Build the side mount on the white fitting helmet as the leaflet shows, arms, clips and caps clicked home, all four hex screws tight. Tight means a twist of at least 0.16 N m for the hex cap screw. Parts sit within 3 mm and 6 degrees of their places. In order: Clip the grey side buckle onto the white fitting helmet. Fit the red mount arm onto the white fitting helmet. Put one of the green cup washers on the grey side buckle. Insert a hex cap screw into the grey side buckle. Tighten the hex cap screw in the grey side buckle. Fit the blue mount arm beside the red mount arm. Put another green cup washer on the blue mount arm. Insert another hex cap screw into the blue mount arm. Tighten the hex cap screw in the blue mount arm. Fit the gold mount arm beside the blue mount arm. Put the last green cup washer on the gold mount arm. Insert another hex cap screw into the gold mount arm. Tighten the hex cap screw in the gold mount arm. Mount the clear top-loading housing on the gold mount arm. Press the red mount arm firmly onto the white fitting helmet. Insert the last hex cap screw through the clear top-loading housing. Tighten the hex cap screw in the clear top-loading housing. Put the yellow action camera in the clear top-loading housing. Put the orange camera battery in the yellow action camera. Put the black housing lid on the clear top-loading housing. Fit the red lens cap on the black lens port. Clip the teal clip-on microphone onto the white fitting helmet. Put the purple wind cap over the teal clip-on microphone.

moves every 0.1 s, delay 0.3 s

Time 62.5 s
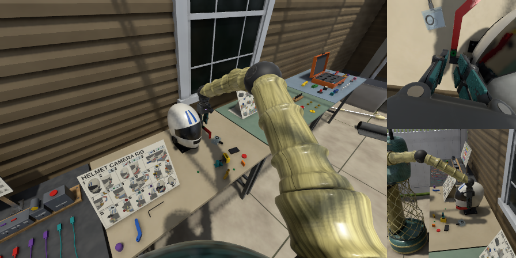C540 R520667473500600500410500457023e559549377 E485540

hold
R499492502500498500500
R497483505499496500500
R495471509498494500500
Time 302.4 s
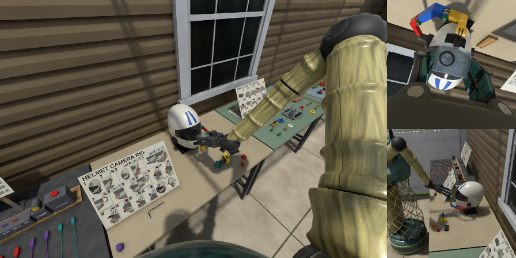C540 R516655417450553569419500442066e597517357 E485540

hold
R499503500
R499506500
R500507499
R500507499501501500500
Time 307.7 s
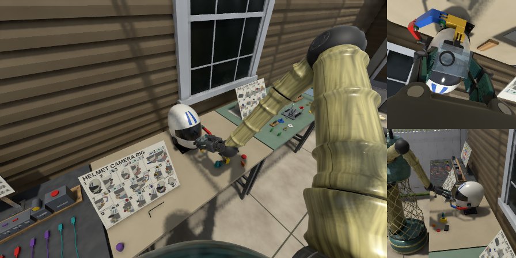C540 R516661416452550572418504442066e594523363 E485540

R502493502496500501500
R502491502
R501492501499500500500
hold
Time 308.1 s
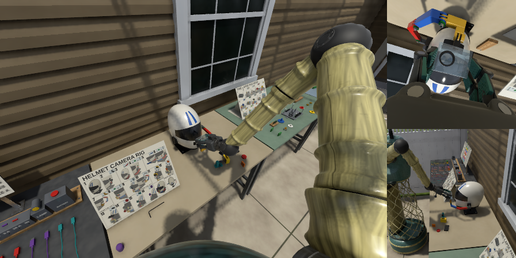C540 R516659416451552570419501442066e595522361 E485540

hold
hold
hold
R500500499
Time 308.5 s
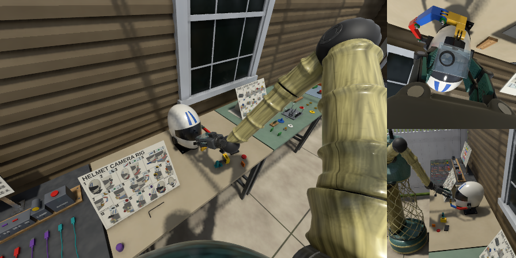C540 R516657417451553569419500442066e597520359 E485540

R500500499
hold
hold
R500497500
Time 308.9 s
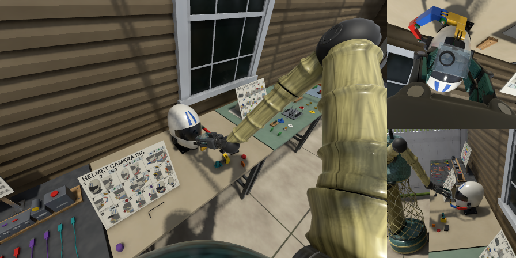C540 R516657416451553569419500442066e596520359 E485540

R500494499
R500492499
R500490499
R500492500
R499494500
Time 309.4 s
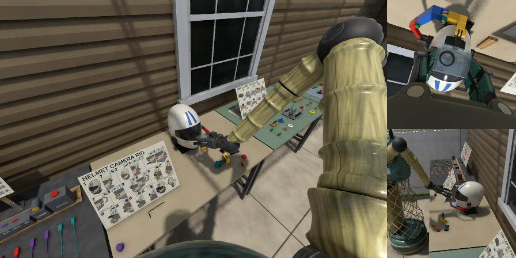C540 R517656416451553569419500442066e597519358 E485540

hold
hold
hold
hold
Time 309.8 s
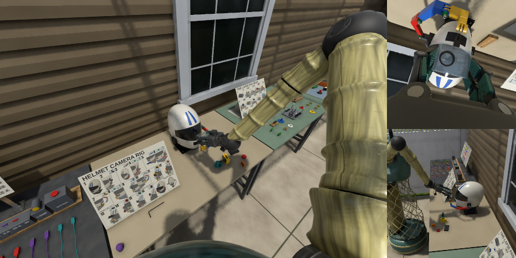C540 R517653416451553569419500442066e597516357 E485540

R500501499
R500502499
R500503499
R500503499
R499504499
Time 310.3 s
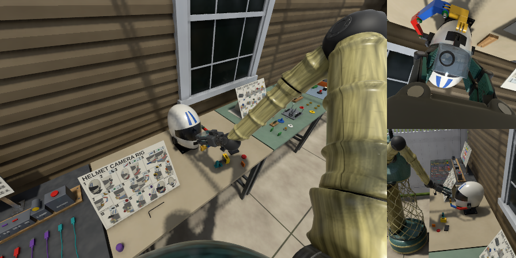C540 R517653416451553569419500442066e597516357 E485540

R499503499
R499502500
R500502500
R500501499
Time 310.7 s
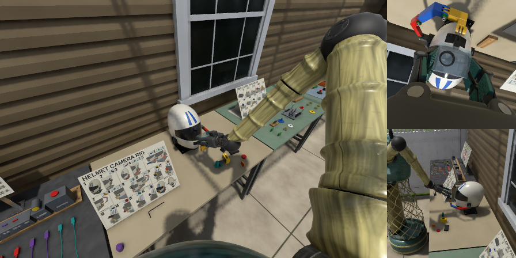C540 R517655416451553569419500442066e597517357 E485540

hold
hold
hold
hold
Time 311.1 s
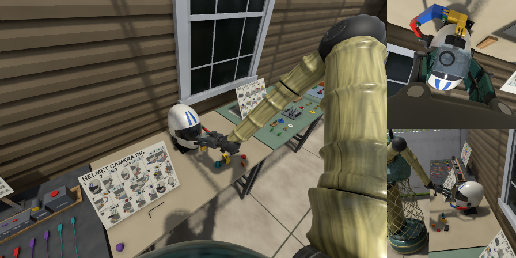C540 R517655416451553569419500442066e597518358 E485540

R499502500
R499505500
R500507500
R500508499
R499507499501500499500
R499507499
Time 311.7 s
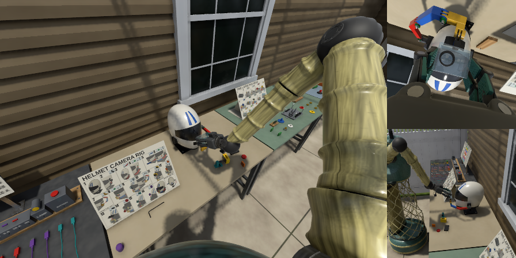C540 R517657416451553569419500442066e597519359 E485540

R499507500501500498500
R500507500
hold
hold
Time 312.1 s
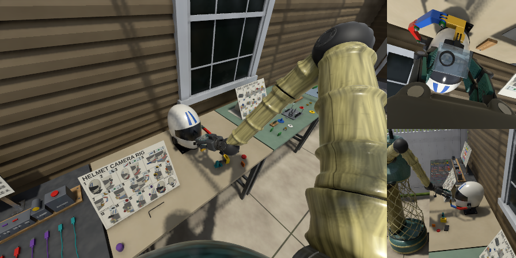C540 R516660416451552570419502442066e596522361 E485540

R501501501
R501497502498501500500
R501495502497501500500
R501493502498500500500
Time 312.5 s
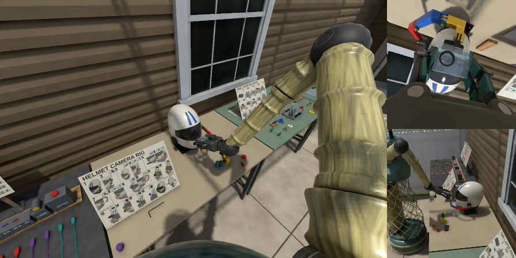C540 R516660416451551570419503442066e595522361 E485540

R500494501
hold
hold
hold
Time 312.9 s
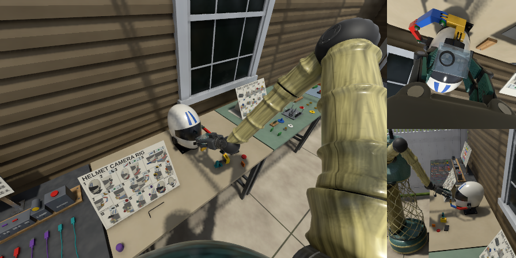C540 R517658416451553569419500442066e596520359 E485540

hold
R500501499
R500503499
R499505499
R499506500501500499500
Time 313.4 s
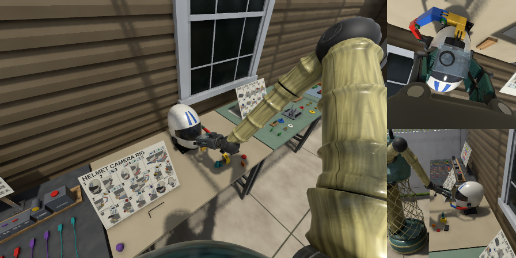C540 R517657416451553569419500442066e596519359 E485540

R499507499502500499500
R500508499
R500509500500501498500
R500508501500501498500
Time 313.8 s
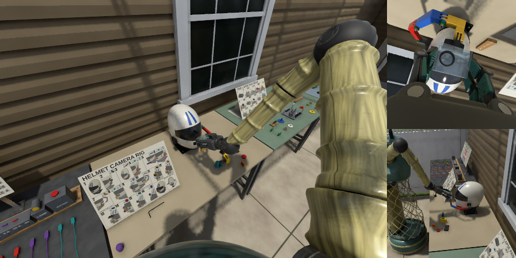C540 R516659416451553569419501442066e595521360 E485540

R500507501
R501506501499500499500
R501502502498500499500e503499498
R501497502497500500500e505495495
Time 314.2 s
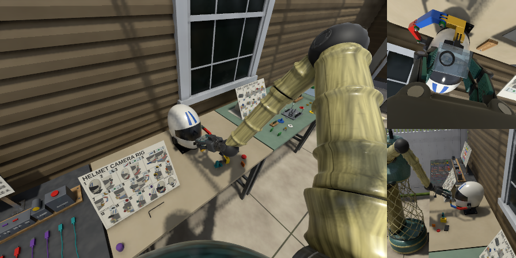C540 R516660416451551571419503442066e594522362 E485540

R502494502497500500500e505492494
R502493502497500500500e503491495
R501494501e501494497
hold
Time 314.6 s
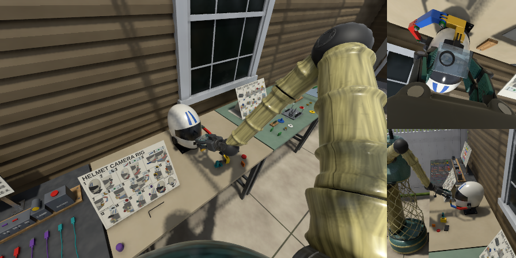C540 R516659416451551570419502442066e596521360 E485540

hold
hold
R499501500
R499502499
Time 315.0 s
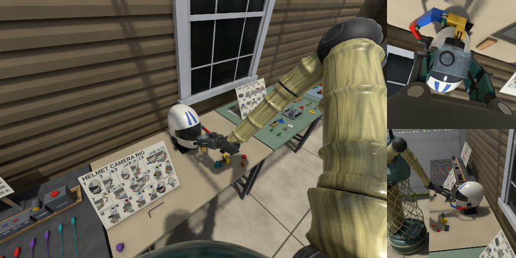C540 R517657416451553569419500442066e597519359 E485540

R499504499501500500500
R499505499
R499506499501500499500
R500507499502500498500
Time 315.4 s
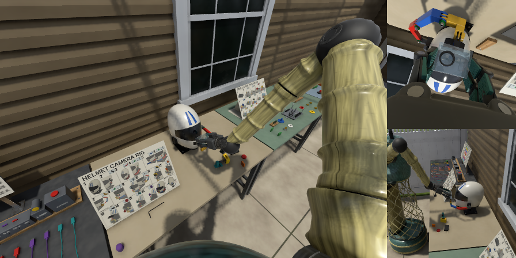C540 R517658416451553569419500442066e597520359 E485540

R500509500
R500510500500501498500
R500510501500501498500
R500511501
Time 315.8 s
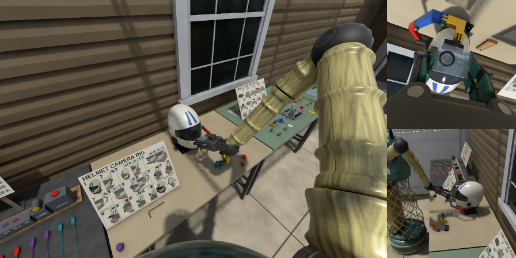C540 R516660416451551571419503442066e595522361 E485540

hold
R501508502
R502503502497500499500
R502497503496500500500
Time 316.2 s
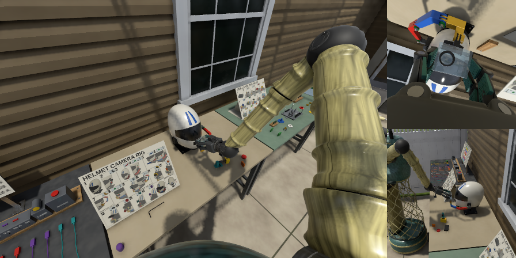C540 R516661416452550572418505442066e594523363 E485540

R502493503496500501500
R502491502
R501493501498500500500
hold
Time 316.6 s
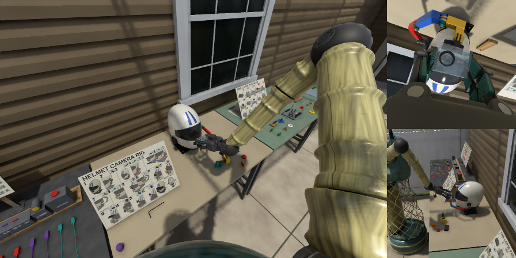C540 R516659416451552570419502442066e595522361 E485540

R500499499500501500500
hold
hold
R500498500
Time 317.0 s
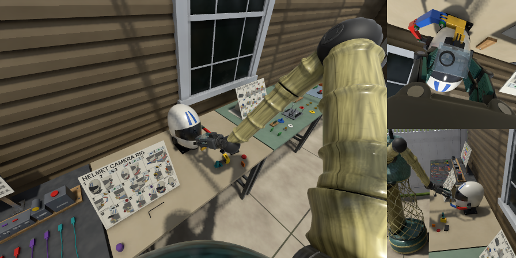C540 R517657416450553569419500441066e597519359 E485540

R500497500
hold
hold
hold
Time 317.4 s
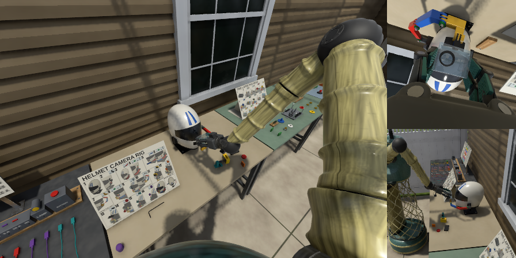C540 R517657416450553569419500442066e597520359 E485540

R500502499
R500505499500501499523
hold
hold
R499500500500500500500
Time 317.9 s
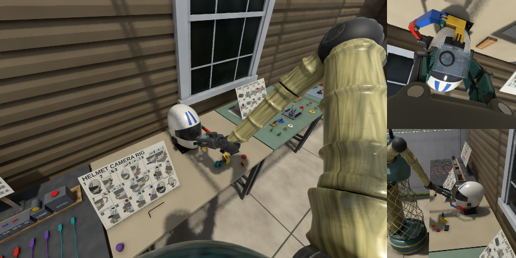C540 R517657416450553569419500442066e597520359 E485540

R500499499
R503496495
R506493491
R510488485
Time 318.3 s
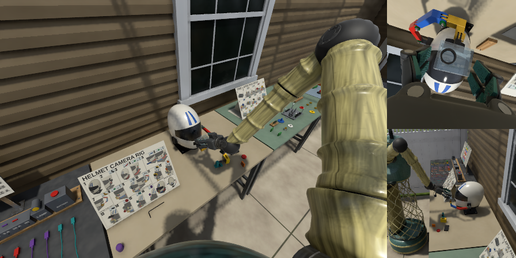C540 R517658416451553569419500442089e596520359 E485540

R513486481
R511487483
R508491489
R504496495
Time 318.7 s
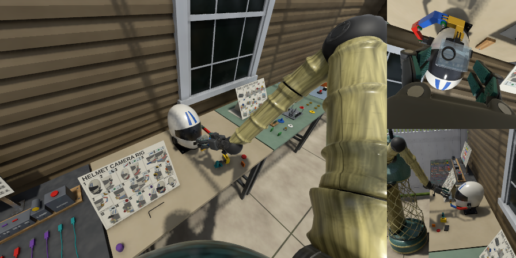C540 R519655412451553569419500442089e600517356 E485540

hold
hold
hold
hold
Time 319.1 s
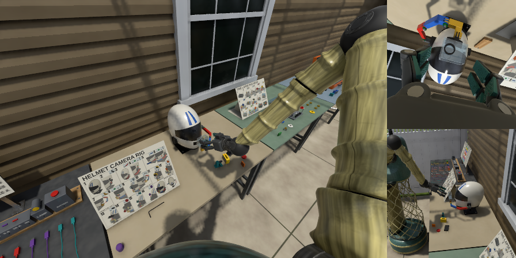C540 R523651407451553569419500442089e604513352 E485540

R502500499 B500500502
R504500499500501500500 B500500505
R505499499 B500500509
R506499499500501500500 B500500512
R509500499500502500500 B500500516
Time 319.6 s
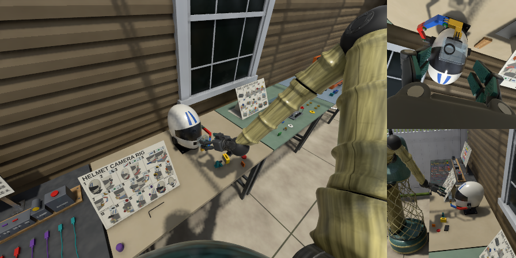C540 R523651407451553569419500442089e604513352 E485540

R513500498500502500500 B500500518
R517500498500503500500e514501493 B500500519
R521500497500503500500e515501491 B500500521
R522500497500503499500e515499490 B500500522
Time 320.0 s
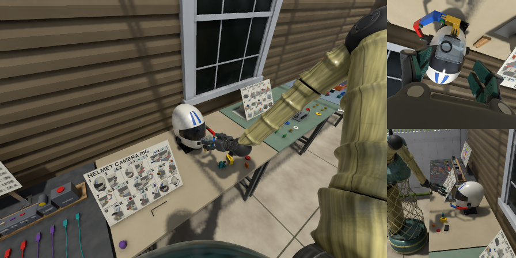C540 R526651407452553570418500443089e605513351 E485540

R523499496500504499500e516499489 B500500522
R524500495500504500500e515499490 B500500520
R524499495500504500500e515499489 B500500519
R524500495500504500500e515499489 B500500518
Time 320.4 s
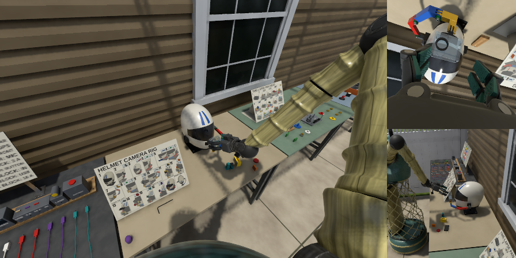C540 R535651405455553572415500447089e613513347 E485540

R522500495500504500500 B500500515
R520499495500504500500 B500500512
R518499495500503500500 B500500508
R514499496501502500500 B500500505
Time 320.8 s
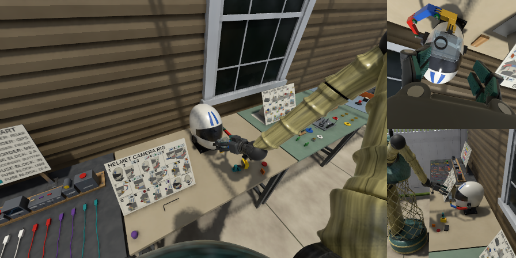C540 R546651403460553574412500452089e620513342 E485540

R511500496500502500500
R508500497
R506500498500501500500
R504500499
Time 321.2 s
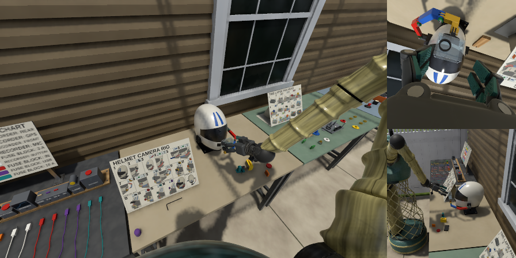C540 R554651401463553576410500456089e625512338 E485540

hold
hold
hold
R497494499499504501500
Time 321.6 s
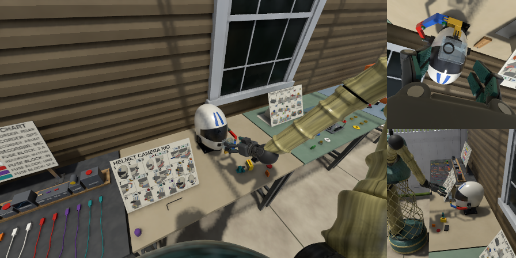C540 R557651400464553577409500458089e627512336 E485540

R494487498498508503500
R487478499497514504500
R480471501496520506460
R470467507495524507460
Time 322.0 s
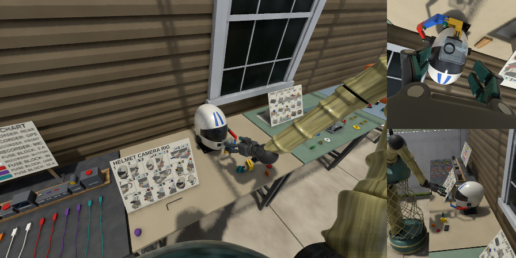C540 R557651400464553577409499458089e626511336 E485540

R463468513494526508460
R458473520494525507460
R454478526494524506471
R451486530493523505500e418480509
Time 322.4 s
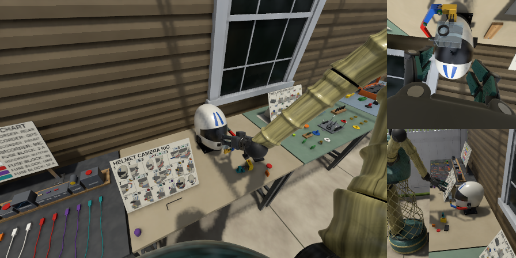C540 R549639402483556581402488487073e610499338 E485540

R449493533494522505500
R450501534494520504500
R451508534494518502500
R452515533494517501500e436521517
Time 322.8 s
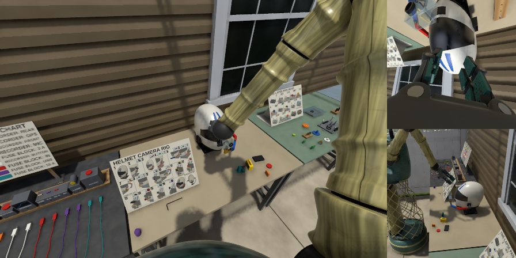C540 R533630411504562578404480521048e577487342 E485540

R454520532495517501500e448531522
R457527532495516500500
R460533530495514499500
R462538528496513499500
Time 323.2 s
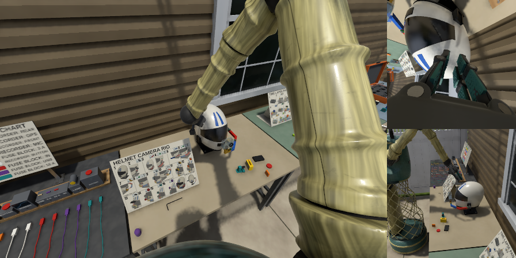C540 R509632428525570566417480553019e545491348 E485540

R465541526497512498500
R468545524497511497500
R471548522497510497500
R474551520497510497500
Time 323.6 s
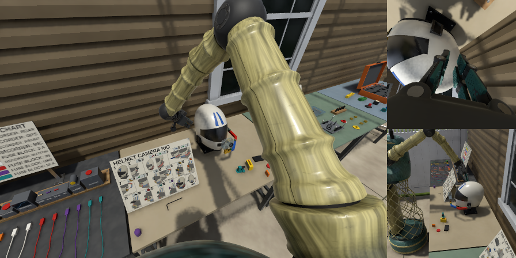C540 R491647442540575553432486572019e526512360 E485540

R476551518497509496500
R480547515498507496500
R485540512499505496500
R491528508500504497500
